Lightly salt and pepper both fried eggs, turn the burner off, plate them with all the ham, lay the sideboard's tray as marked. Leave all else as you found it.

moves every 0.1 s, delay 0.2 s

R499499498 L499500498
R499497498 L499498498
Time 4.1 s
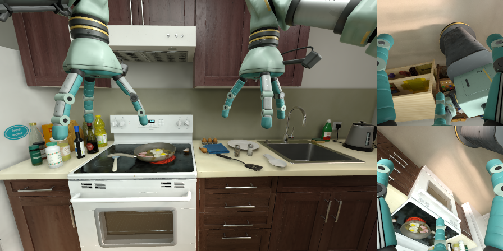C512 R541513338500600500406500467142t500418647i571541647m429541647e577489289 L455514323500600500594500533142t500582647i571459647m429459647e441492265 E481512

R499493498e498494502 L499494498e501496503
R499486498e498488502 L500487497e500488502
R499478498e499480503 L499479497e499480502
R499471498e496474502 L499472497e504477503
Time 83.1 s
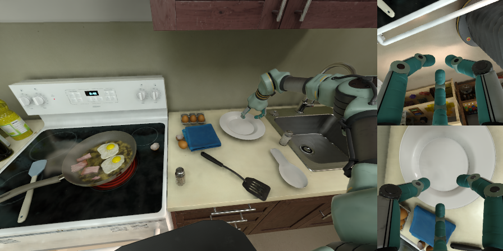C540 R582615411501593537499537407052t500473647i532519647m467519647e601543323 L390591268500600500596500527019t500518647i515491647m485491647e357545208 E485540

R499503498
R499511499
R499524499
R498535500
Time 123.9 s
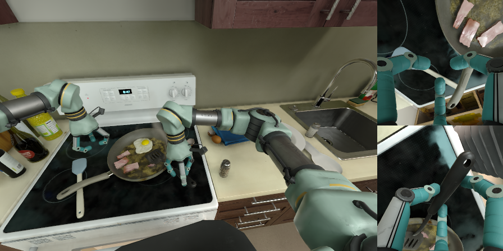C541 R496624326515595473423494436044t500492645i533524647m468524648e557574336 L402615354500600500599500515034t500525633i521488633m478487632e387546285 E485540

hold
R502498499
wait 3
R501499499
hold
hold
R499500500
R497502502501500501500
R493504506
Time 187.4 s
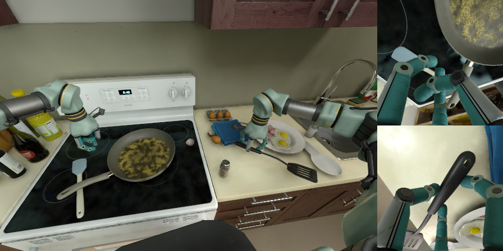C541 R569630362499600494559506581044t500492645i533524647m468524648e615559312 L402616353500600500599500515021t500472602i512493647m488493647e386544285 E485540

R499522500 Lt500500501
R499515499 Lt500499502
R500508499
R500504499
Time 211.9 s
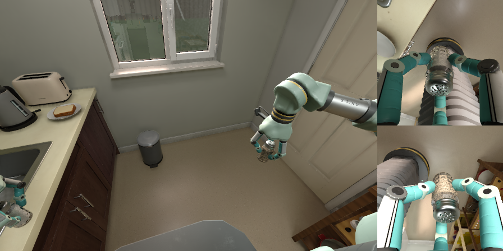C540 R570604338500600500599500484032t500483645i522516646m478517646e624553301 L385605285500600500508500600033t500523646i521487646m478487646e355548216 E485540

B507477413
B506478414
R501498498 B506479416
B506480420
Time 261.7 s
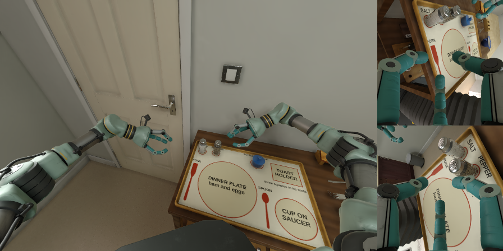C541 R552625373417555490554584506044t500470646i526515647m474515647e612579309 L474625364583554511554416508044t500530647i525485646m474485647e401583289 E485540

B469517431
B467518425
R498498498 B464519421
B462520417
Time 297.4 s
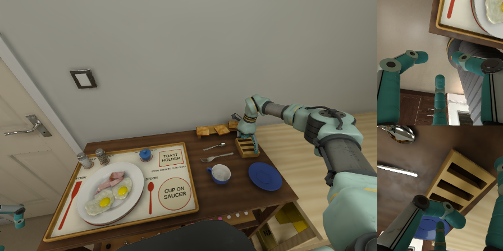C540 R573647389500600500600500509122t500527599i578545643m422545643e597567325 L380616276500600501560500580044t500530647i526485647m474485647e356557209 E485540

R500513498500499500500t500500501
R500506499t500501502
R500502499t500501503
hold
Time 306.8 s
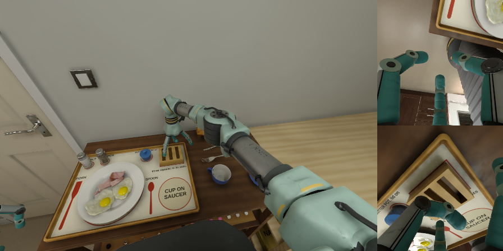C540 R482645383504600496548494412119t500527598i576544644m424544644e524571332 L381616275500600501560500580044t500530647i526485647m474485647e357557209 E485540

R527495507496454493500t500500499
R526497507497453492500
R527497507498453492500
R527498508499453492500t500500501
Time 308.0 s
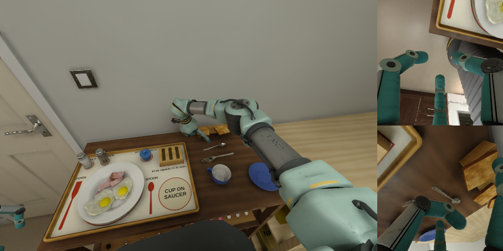C540 R509642394529593521577464553119t500527599i576544644m424544644e543565337 L381616275500600501560500580044t500530647i526485647m474485647e357557209 E485540

R528502507507456496500t500499498
R525503506506460497500
R521504505505467498500t500500499
R515504503504477499500 L501499499
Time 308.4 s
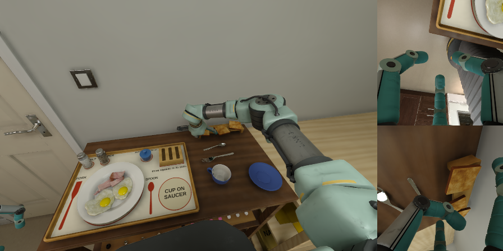C540 R516642398520590539542456579119t500526597i576544644m424544644e561562337 L381616275500600501560500580044t500530647i526485647m474485647e357557209 E485540

R510505502503486499500t500501501
R505503500501493500500
Rt500501502
hold
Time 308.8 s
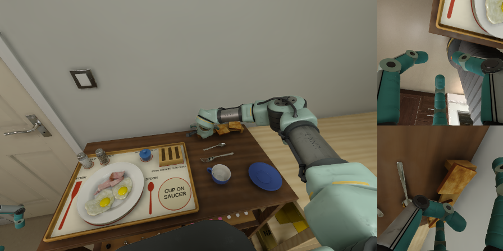C540 R522644400505587550509450586119t500526596i576544644m424544644e572562336 L380616275500600501560500580044t500530647i526485647m474485647e356557209 E485540

R501499499500500500500t500501502
Rt500500501
Rt500499499
Rt500499499
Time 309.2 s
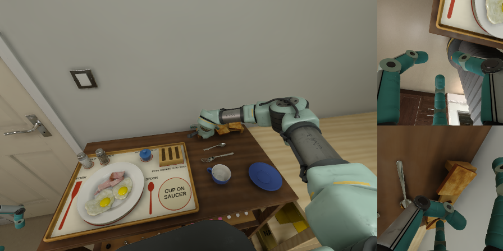C540 R522644400504587550506450586119t500527598i576544644m424544644e574563335 L380616275500600501560500580044t500530647i526485647m474485647e357557209 E485540

Rt500499499
R502499499t500499498
hold
Rt500500499
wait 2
Rt500501501i498499500m502499500
Ri494496503m506497503
Rt500501502i494496503m506497503
Ri493496503m506496503
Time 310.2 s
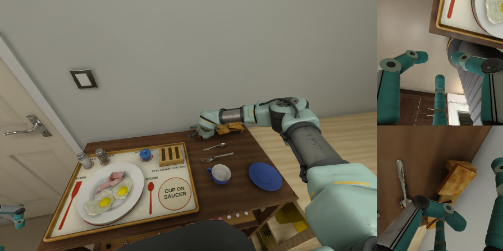C540 R523645400504587550506450586117t500526596i575543644m425543645e574563335 L380616275500600501560500580044t500530647i526485647m474485647e356557209 E485540

Rm504498501
Rt500499499
Ri497498500m502499500
Ri497498500m503498500
Rt500499498i497498500m503498500
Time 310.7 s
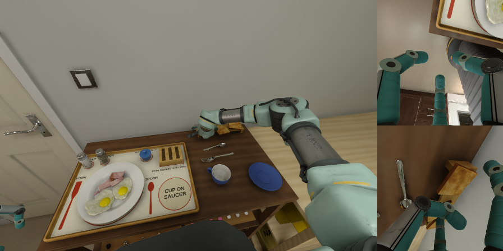C540 R523645400504587550506450586105t500526597i567539648m433539648e574563335 L380616275500600501560500580044t500530647i526485647m474485647e356557209 E485540

Ri496498501m504498501
Rt500500499i496498500m504498500
Ri496498500m504498500
Rt500500501i497498500m503498500
Rt500500501i496498500m504498500
R501500500i497498500m503498500
R501503503
R500508506t500501501i498499500m503498500
R499514510i497499500
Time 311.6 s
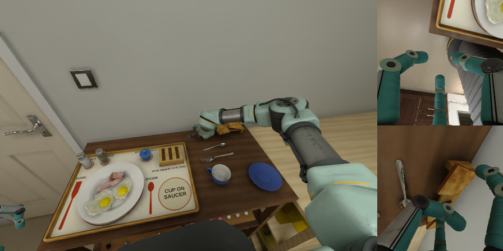C540 R523645400504587550506450586090t500526596i557533648m442533648e574563335 L380616275500600501560500580044t500530647i526485647m474485647e356557209 E485540

R498518512t500499500
R498518512t500499501i498499500m502499500
R499515509t500499500i498498500m502499500
R500509506t500499499m502499500
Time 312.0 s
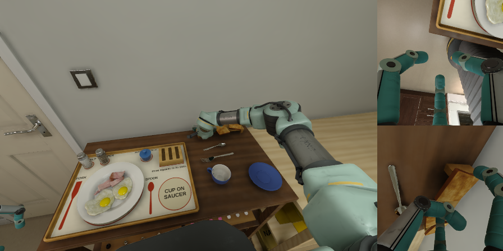C540 R522650404504587549506450587087t500526597i555532648m445532648e570566336 L380616275500600501560500580044t500530647i526485647m474485647e356557209 E485540

R500505503t500500499i498499500m502499500
R501501501t500500499i498499500
Rt500500499m502499500
Rt500500499
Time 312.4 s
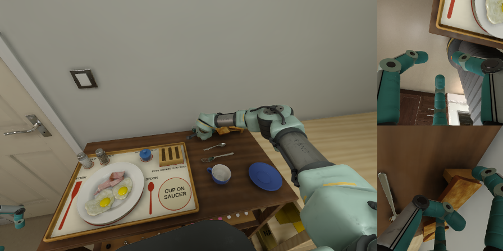C540 R521653406504587550506450587083t500525596i553531648m446531648e567570336 L380616275500600501560500580044t500530647i526485647m474485647e357557208 E485540

hold
Ri499499499m501499499
Rt500501501i496497500m504497500
Ri494496500m506496500
Rt500501502i494497500m506497500
Rt500501502i494497500m506497500
Rt500501503i495498500m505498500
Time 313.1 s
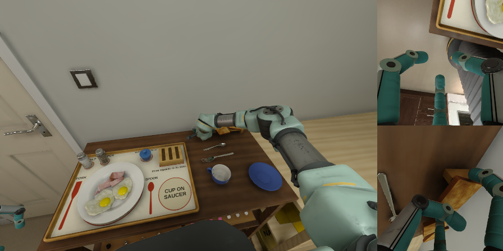C540 R521654406504587550506450586075t500526596i548527648m452527648e567570336 L380616275500600501560500580044t500530647i526485647m474485647e357557209 E485540

Ri496498500m504498500
Rt500501503i496498500m504498500
Rt500501503i495497500m505497500
Rm506497500
Ri494498500
Rm506498500
Rm506499500
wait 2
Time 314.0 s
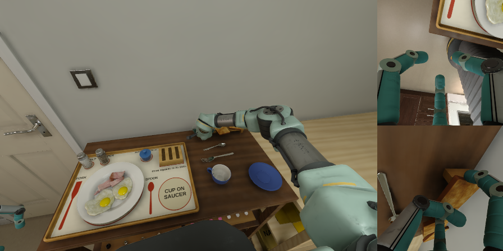C540 R521653406504587550506450586069t500529602i543524648m457524648e567570336 L380616275500600501560500580044t500530647i526485647m474485647e357557209 E485540

R501495498
R499491497499501502500
R494482494495504505500
R486474491490508509500
R475467484483514515500
R466466478477519521500
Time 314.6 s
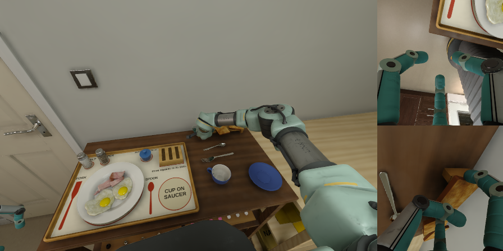C540 R521652406503587548508452587069t500528602i543524648m457524648e568569336 L380616275500600501560500580044t500530647i526485647m474485647e357557209 E485540

R459467474472523526500
R455470471469525528500
R453472470468525529500
R453474469467526530500
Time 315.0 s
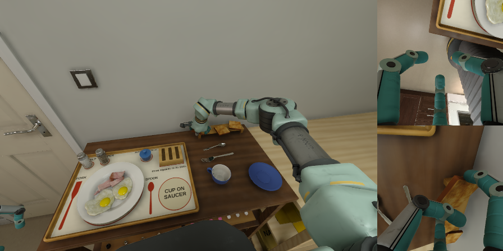C540 R511641399491596528533477591069t500529602i543524648m457524648e566564337 L380616275500600501560500580044t500530647i526485647m474485647e357557209 E485540

R454475469467526530500
R454476469467526530500
R455478468468526529500
R455480468468526529500
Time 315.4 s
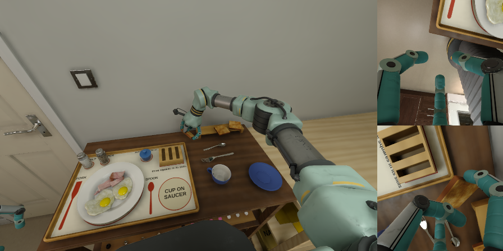C540 R494633389463593498559525576069t500528602i543524648m457524648e562566337 L380616275500600501560500580044t500530647i526485647m474485647e357557208 E485540

R457486469469525528500
R460492471471523526500
R468502477477519522500
R477509483483514516500
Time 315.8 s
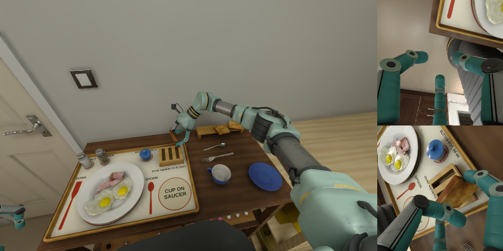C540 R479626379435575484562564545069t500529602i543524648m457524648e564576335 L381616275500600501560500580044t500530647i526485647m474485647e357557209 E485540

R487513489490508510500
R494512494
R499507497
hold
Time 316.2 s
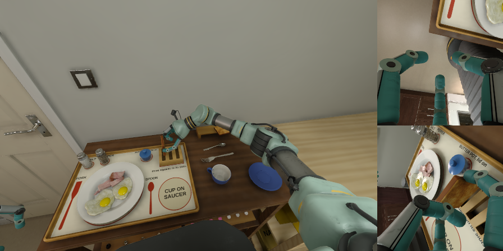C540 R467627371416551483550586511069t500529602i543524648m457524648e566589331 L380616275500600501560500580044t500530647i526485647m474485647e357557209 E485540

hold
hold
R502500499
R501501499
R501503499500501500500
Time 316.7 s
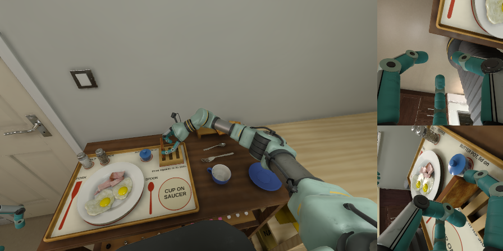C540 R466629371415550483549587510069t500528602i543524648m457524648e565591330 L380616275500600501560500580044t500530647i526485647m474485647e357557209 E485540

R501505499
R501508499
R501511500
R501514499
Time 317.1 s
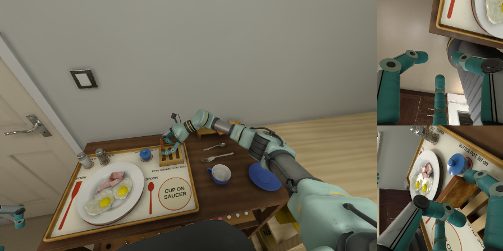C540 R466631371415550483549587509069t500529602i543524648m457524648e565591330 L380616275500600501560500580044t500530647i526485647m474485647e357557209 E485540

R501516499
R502516499
R502515499
R502511499
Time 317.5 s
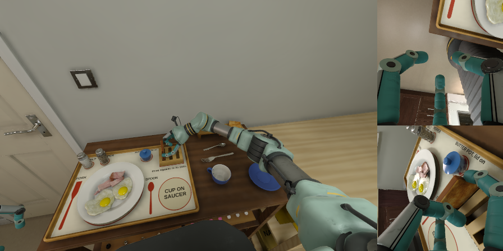C540 R466635371415550484549587509069t500528602i543524648m457524648e563594329 L380616275500600501560500580044t500530647i526485647m474485647e357557209 E485540

R501506499
R501502499
hold
hold
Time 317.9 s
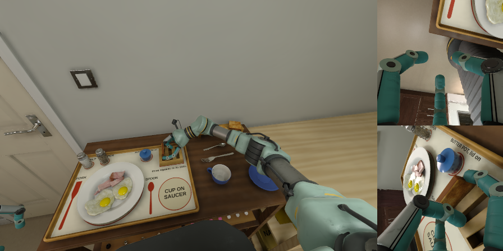C540 R466640371415550484549587509069t500529602i543524648m457524648e562596328 L380616275500600501560500580044t500530647i526485647m474485647e357557209 E485540

hold
Rt500500499i506504500m494504500
hold
Rt500500501i506504500m494504500
Rt500500501m496502499
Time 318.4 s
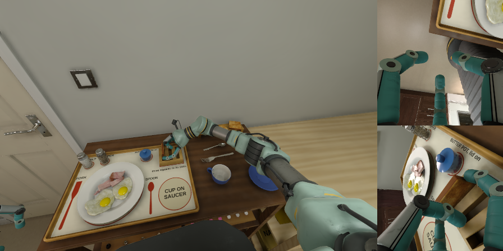C540 R466640371415550484549587509072t500529602i545525648m455525648e562596328 L380616275500600501560500580044t500530647i526485647m474485647e357557209 E485540

Ri501501499m499501499
hold
Rt500500499
hold
hold
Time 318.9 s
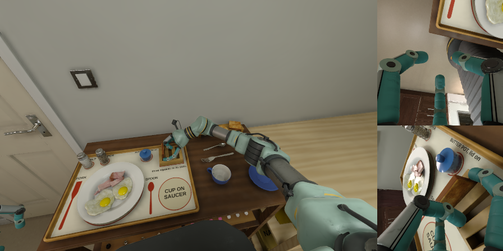C540 R466640371415550484549587509078t500529602i549528647m451528647e562596328 L380616275500600501560500580044t500530647i526485647m474485647e357557209 E485540

R502495499t500500501
R504491499501499499500
R511486503503497497500
R521483507506495493500
R537483514511491489500t500500499
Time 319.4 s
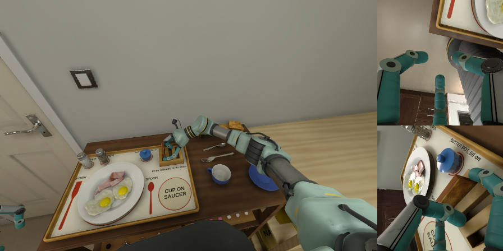C540 R467639371415550484549586510078t500529603i549528647m451528647e562595328 L380616275500600501560500580044t500530647i526485647m474485647e357557209 E485540

R550486519516488484500
R561492524519485481500
R566497526521483479500t500500501
R569500527522482478500
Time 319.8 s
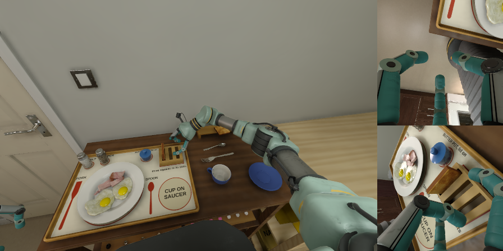C540 R476635375422561483557579523078t500529602i549528647m451528647e566587331 L380616275500600501560500580044t500530647i526485647m474485647e357557209 E485540

R570501527522482478500
R570502527522482477500
R570503527522483477500t500500499
R569504526522483477500
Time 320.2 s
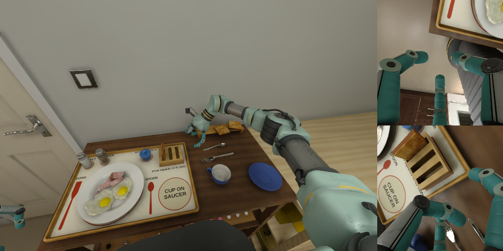C540 R502636386446583488566551556078t500529603i549528647m451528647e571575334 L380616275500600501560500580044t500530647i526485647m474485647e357557209 E485540

R570504526522483477500
R569504526522482478500
R569504526522482478500t500500501
R569504526522482478500
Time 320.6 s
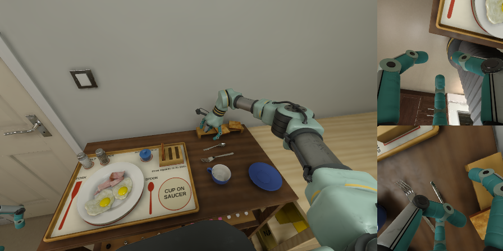C540 R526638396470595503561516577078t500529602i549528647m451528647e577568334 L380616275500600501560500580044t500530647i526485647m474485647e356557208 E485540

R569504525522482477500
R569505525522483477500t500500499
R567507524522483478500
R560509522520485481500
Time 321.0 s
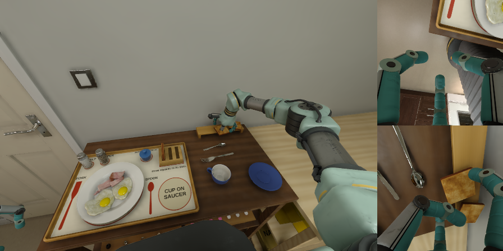C540 R549640406492597524543481588078t500529603i549528647m451528647e585565331 L380616275500600501560500580044t500530647i526485647m474485647e356557208 E485540

R550511518516487484500t500500501
R535510512511491489500
R522508507507495493500
hold
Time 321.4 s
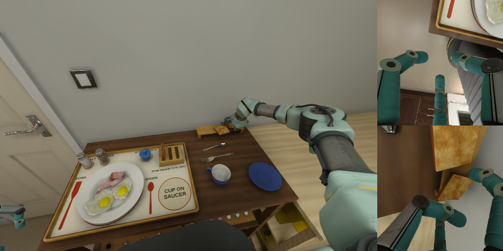C540 R569643414507589544521455587078t500529602i549528647m451528647e593566328 L380616275500600501560500580044t500530647i526485647m474485647e356557209 E485540

Rt500500499
R501499499
hold
hold
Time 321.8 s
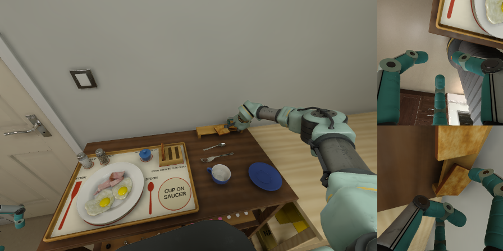C540 R573645416509587549516450585078t500529602i549528647m451528647e594568327 L380616275500600501560500580044t500530647i526485647m474485647e356557209 E485540

hold
Rt500500501
hold
Rt500500499
R499498498
hold
Rt500500501
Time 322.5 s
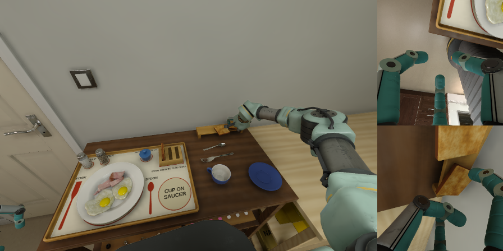C540 R573645416509587549516451585078t500529602i549528647m451528647e594568327 L380616275500600501560500580044t500530647i526485647m474485647e356557209 E485540

hold
R501499499
hold
R501500500t500499499
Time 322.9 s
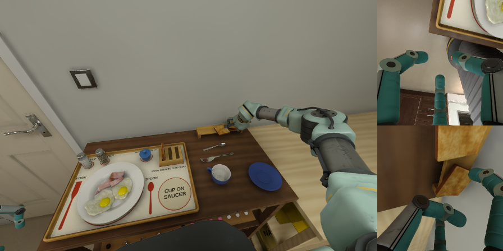C540 R573645416509587549517451585078t500529602i549528647m451528647e594567327 L380616275500600501560500580044t500530647i526485647m474485647e356557209 E485540

R500503501501499500500
R500508504
R500514507t500500501
R500517509500499500500
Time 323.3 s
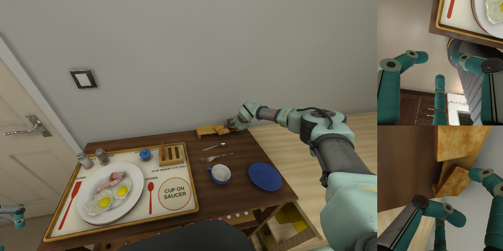C540 R573645416509587549516450585078t500528601i549528647m451528647e594568327 L380616275500600501560500580044t500530647i526485647m474485647e356557209 E485540

R499518509
R500514508
R500509505t500500499
R500504502
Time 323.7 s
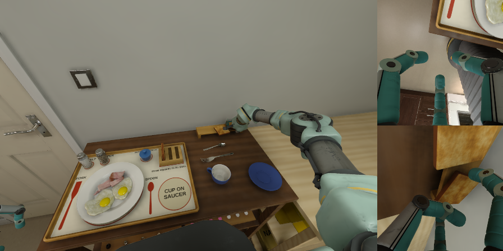C540 R572651420508587549515450585078t500528603i549528647m451528647e589572328 L380616275500600501560500580044t500530647i526485647m474485647e356557209 E485540

Rt500500499
hold
Rt500500501
hold
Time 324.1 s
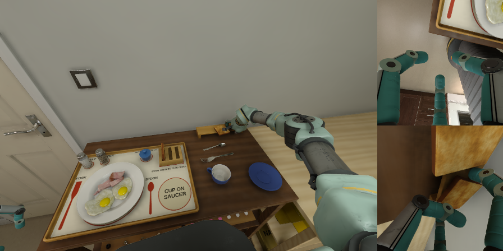C540 R572653421508587549515450585078t500528601i549528647m451528647e586575329 L380616275500600501560500580044t500530647i526485647m474485647e356557209 E485540

hold
Ri494497500m506497500
Rt500500499
Ri494497500m506497500
Ri494497500m506496500
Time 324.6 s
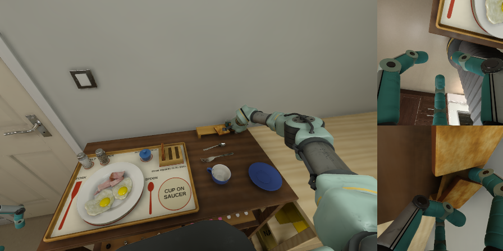C540 R572654421509587549515450585077t500528603i548527647m452527647e586575329 L380616275500600501560500580044t500530647i526485647m474485647e356557209 E485540

Ri494497500m506496500
Rt500500501i494497500
Ri493497500m506496500
hold
hold
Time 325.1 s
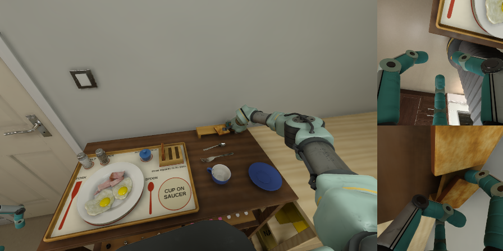C540 R572653421509587549515450585070t500528602i544525647m456525647e586575329 L380616275500600501560500580044t500530647i526485647m474485647e356557209 E485540

Rt500500499i493498499
R501500498500500500500m507498500
Ri493499500
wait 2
R501496498
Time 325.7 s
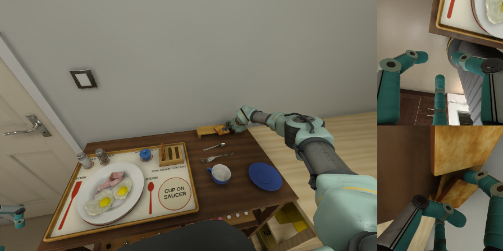C540 R572653421509586550515450585069t500528601i542524647m456525647e586575329 L380616276500600501560500580044t500530647i526485647m474485647e356557209 E485540

R500491498
R498482497499501501500
R493472496498502502500
R483465491494505506500
R470462485490508510500
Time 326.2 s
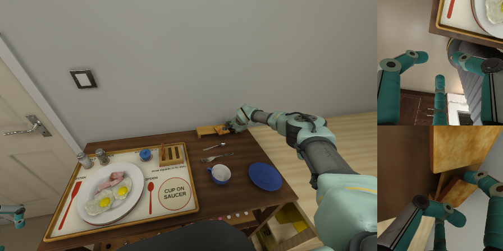C540 R572651420509587549515450585068t500528602i542524647m457524647e587573329 L380616275500600500560500580044t500530647i526485647m474485647e356557209 E485540

R456465478484512516500
R444470473480516520500
R436477469477518523500
R432482467476519524500
